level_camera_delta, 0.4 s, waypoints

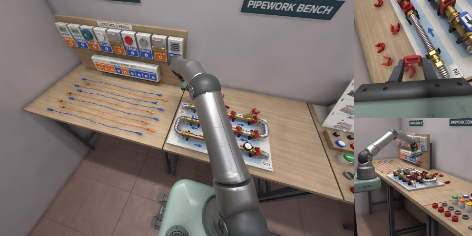R 119 577 620, 58 80 -16, -59 28 -76, 39. Base. Camera 708, 0 81 59, 100 0 0

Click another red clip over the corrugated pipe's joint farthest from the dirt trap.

R478515459461466487490 B500500500
